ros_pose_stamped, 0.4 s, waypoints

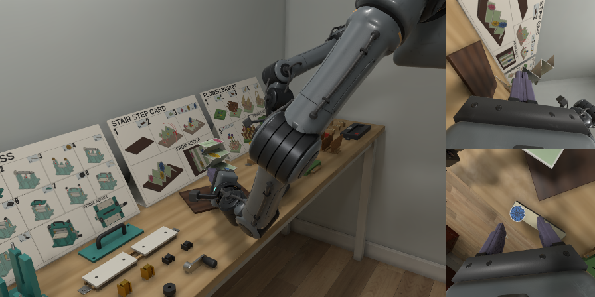R 421 37 923, -3 25 -97, 76 -62 -19, 66. L 525 191 938, 82 -58 2, -18 -22 96, 0. Base. Camera -124 979 1396, 57 -74 -35, -80 -60 -3
right_pose: {position: {x: 0.4210, y: 0.0366, z: 0.9232}, orientation: {x: -0.899, y: -0.419, z: -0.040, w: 0.123}}
right_gripper: {position: 0.0658}
left_pose: {position: {x: 0.5248, y: 0.1911, z: 0.9380}, orientation: {x: 0.661, y: 0.227, z: 0.418, w: 0.580}}
left_gripper: {position: 0.0002}
base: {forward: 0.0000, left: 0.0000, turn_left: 0.000}

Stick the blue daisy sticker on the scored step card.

right_pose: {position: {x: 0.4033, y: 0.0588, z: 0.8574}, orientation: {x: -0.868, y: -0.496, z: -0.002, w: 0.006}}
left_pose: {position: {x: 0.5261, y: 0.1950, z: 0.9326}, orientation: {x: 0.662, y: 0.225, z: 0.423, w: 0.577}}
left_gripper: {position: 0.0000}
base: {forward: 0.0000, left: 0.0001, turn_left: 0.000}
